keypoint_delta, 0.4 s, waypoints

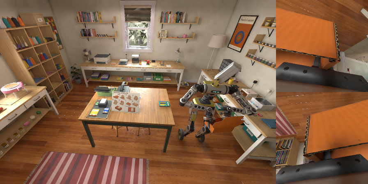R 823 1075 858, 4 82 -57, 100 1 8, 9. L 1047 1075 876, 5 83 -56, 100 -1 8, 9. Base. Camera 1234, 0 56 83, 100 0 0

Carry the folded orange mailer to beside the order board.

R501501501506498499489498497 L500500500495500500505500501 B628491423
